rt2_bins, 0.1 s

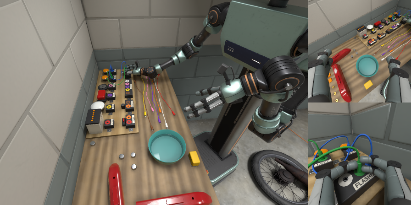R 465 -682 62, 57 -81 -15, -82 -57 1, 3, tips 0 -11 129, 12 8 130, -12 10 131. L 497 119 365, 56 -56 -61, -79 -57 -22, 126, tips 0 75 145, 12 -74 147, -12 -74 147. Base. Camera 811 386 710, -37 -64 -67, -88 48 2

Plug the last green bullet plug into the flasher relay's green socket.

0 129 127 130 127 126 128 255 128 128 128 128 128 128 128 128 128 128 128 128 128 128 128 0 128 128 128 128 128 128 128 128 128 128 128 128
